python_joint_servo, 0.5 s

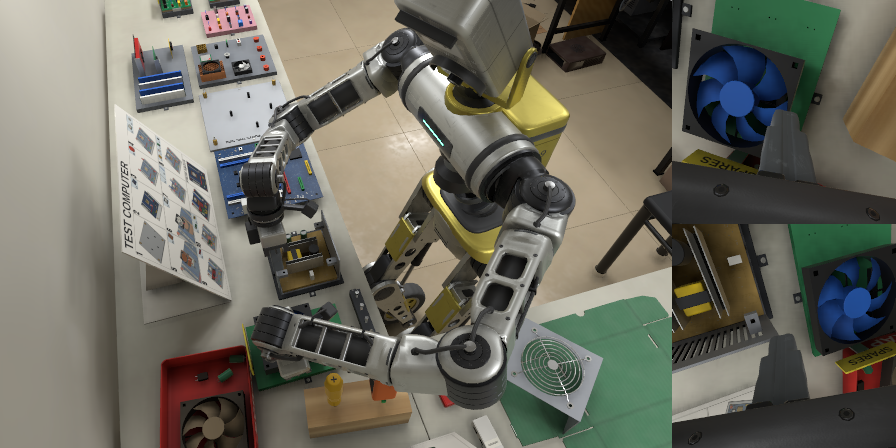R joints 55 16 -55 97 -118 100 -109, 437 -2 127, 3 26 -97, 11 96 26, 0. L joints 91 41 -105 87 107 -74 36, 465 181 98, -16 -19 -97, 7 98 -20, 0. Torso joints 420. Base. Camera 539 559 996, -23 -56 -80, -92 39 -1
right.servo_j([0.969, 0.273, -0.955, 1.691, -2.056, 1.751, -1.899])
right.gripper.move(0.000)
left.servo_j([1.588, 0.718, -1.840, 1.511, 1.859, -1.300, 0.634])
left.gripper.move(0.000)
torso.move(0.420)
base.move(0.000, 0.000, 0.000)

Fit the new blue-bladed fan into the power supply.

right.servo_j([0.971, 0.145, -1.059, 1.456, -2.146, 1.633, -1.960])
left.servo_j([1.537, 0.715, -1.850, 1.408, 1.878, -1.282, 0.525])
torso.move(0.419)
